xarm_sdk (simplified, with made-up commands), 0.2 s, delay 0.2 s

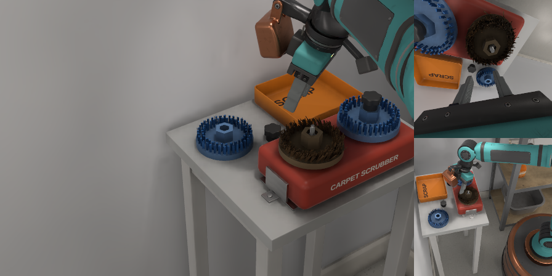R 604 -193 149, 26 16 -95, -53 85 0, 45. Camera -140 375 753, 71 -37 -60, -49 -87 -3
arm.set_servo_cartesian([603.6, -193.5, 149.2, -179.7, 17.5, -148.0])
arm.set_gripper_position(345)

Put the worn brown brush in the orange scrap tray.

arm.set_servo_cartesian([544.2, -189.4, 142.3, -180.1, 29.6, -176.2])
